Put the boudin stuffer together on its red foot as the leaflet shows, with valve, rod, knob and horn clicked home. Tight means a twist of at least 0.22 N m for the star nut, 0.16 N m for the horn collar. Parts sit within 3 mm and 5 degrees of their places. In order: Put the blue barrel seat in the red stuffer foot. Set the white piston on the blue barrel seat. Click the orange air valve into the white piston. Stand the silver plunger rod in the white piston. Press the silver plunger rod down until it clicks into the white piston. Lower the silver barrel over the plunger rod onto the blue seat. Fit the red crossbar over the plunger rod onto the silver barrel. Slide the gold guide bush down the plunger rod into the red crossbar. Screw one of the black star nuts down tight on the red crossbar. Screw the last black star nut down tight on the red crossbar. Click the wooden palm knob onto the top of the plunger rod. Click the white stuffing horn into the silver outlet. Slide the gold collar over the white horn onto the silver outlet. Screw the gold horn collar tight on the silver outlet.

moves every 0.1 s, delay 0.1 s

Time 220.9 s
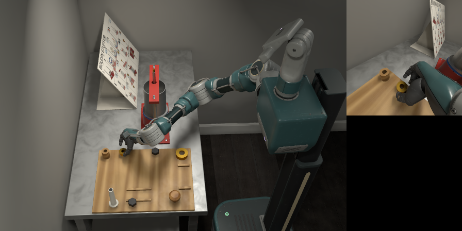C548 R445848513456588483465501594025t515520624i515575625m506543574r490540566l479539560e531810558

R501502499t500503500i500496500
Rt500503500i500496500
Rt500503500i500496500
Rt500504500i500496500
Ri500496500
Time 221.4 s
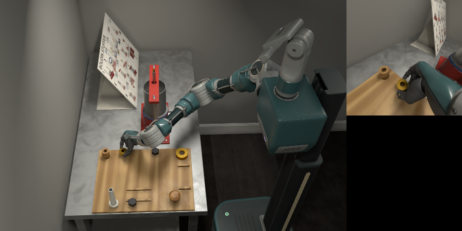C548 R445849513456588483465501594018t515524624i515570625m506543574r490540566l479539560e531810558

Rt500502500i500498500
Rt500507498i501492498m500500498r500500498l500500498
Rt501513497i502487497m500500497r500500497l501500497
Rt501514496i502487496m500500497r500500497
R501497499t501514497i502486497m500500497r500500497l501501497
R501486499m500500497r500500497
R501473499m500500497r500500497l500500498e493490505
R502459500i501486496m500500497r500500497l500500498e490486506
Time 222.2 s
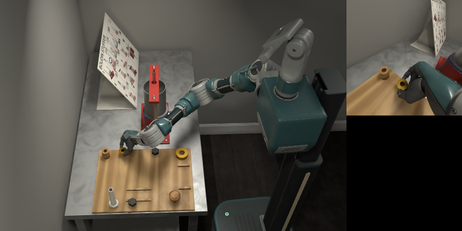C548 R445846513456588483465501594015t515526624i516568626m506543569r490540561l479540555e529808559

R504450500500499500500e489484507
R505446502500493500500m500500497r500501497l500501498e492482514
R506447504501486500500e497480522
R507453504501482500500e501479525
R506458504500481500500m500501498r500501499l500501499e504479526
